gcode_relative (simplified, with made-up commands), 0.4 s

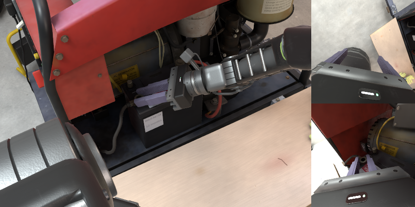R 638 -575 199, 89 16 -42, 18 -98 0, 26. L 456 -75 473, 0 0 -100, 0 -100 0, 110. Camera 360 -23 903, 25 -59 -77, -95 -31 -7

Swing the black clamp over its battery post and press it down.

T1 G91 G1 X-2.0 Y-20.0 Z15.4 A0.4 B-1.8 C-4.1 S0.0
